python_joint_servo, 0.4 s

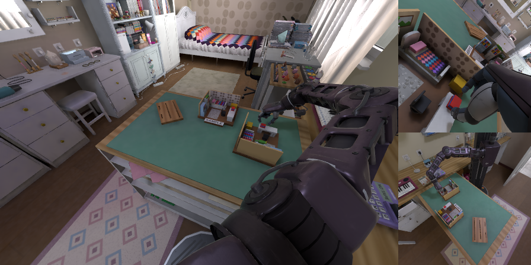R joints 22 102 -59 58 -19 62 88, 300 -612 92, 0 0 -100, 89 46 0, 19, tips 13 18 104, 12 62 105, 6 36 62, -8 34 55, -18 32 50. Torso joints 596. Base. Head -38 46. Camera 113 -54 529, 55 -43 -72, -62 -79 0
arm.servo_j([0.392, 1.778, -1.029, 1.010, -0.324, 1.090, 1.530])
arm.gripper.move(0.019)
arm.move_thumb(0.013, 0.018, 0.104)
arm.move_index(0.012, 0.062, 0.105)
arm.move_middle(0.006, 0.036, 0.062)
arm.move_ring(-0.008, 0.034, 0.055)
arm.move_little(-0.018, 0.032, 0.050)
torso.move(0.596)
base.move(0.000, 0.000, 0.000)
head.move(-0.665, 0.804)

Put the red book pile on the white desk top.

arm.servo_j([0.440, 1.927, -1.109, 1.113, -0.250, 1.123, 1.519])
arm.gripper.move(0.041)
arm.move_thumb(0.013, 0.003, 0.104)
arm.move_index(0.012, 0.075, 0.105)
arm.move_middle(0.006, 0.037, 0.062)
arm.move_ring(-0.008, 0.034, 0.056)
arm.move_little(-0.017, 0.033, 0.049)
